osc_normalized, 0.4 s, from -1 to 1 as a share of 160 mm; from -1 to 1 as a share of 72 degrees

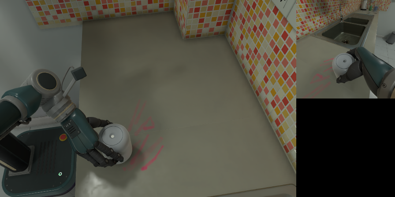R 519 -283 81, 57 8 -82, 15 -99 1, 86, tips 15 -2 125, 21 101 126, 4 95 125, -12 94 121, -28 95 107. Camera 595 -543 633, 5 57 -82, 99 -14 -3

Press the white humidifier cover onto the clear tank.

[0.000, -0.002, -0.001, 0.000, 0.000, 0.000, -1.00, -0.002, -0.071, -0.018, 0.002, 0.029, -0.012, 0.000, 0.059, 0.000, 0.000, 0.071, 0.000, -0.006, 0.059, -0.034]
